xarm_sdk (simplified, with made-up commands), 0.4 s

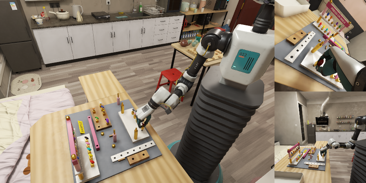R 412 -345 69, 3 -3 -100, 86 -51 4, 3, tips 16 34 124, 17 60 126, 7 45 63, -10 43 56, -22 42 51. Base. Camera 949 -52 801, -66 -42 -62, -57 82 5
arm.set_servo_cartesian([412.1, -345.0, 68.6, 177.6, 0.5, 59.5])
arm.set_gripper_position(30)
arm.move_thumb(16.0, 34.0, 123.9)
arm.move_index(16.7, 59.7, 125.7)
arm.move_middle(6.8, 45.1, 62.7)
arm.move_ring(-9.9, 42.8, 55.6)
arm.move_little(-21.7, 41.7, 51.2)
base.move(0.0, 0.0, 0.0)

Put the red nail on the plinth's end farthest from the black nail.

arm.set_servo_cartesian([412.0, -345.6, 61.7, 176.9, 0.7, 59.5])
arm.set_gripper_position(0)
arm.move_thumb(17.4, 47.2, 119.8)
arm.move_index(18.5, 45.0, 120.6)
arm.move_middle(6.8, 45.1, 62.6)
arm.move_ring(-10.1, 42.7, 55.5)
arm.move_little(-21.1, 41.2, 51.6)
base.move(0.1, 0.0, 0.0)
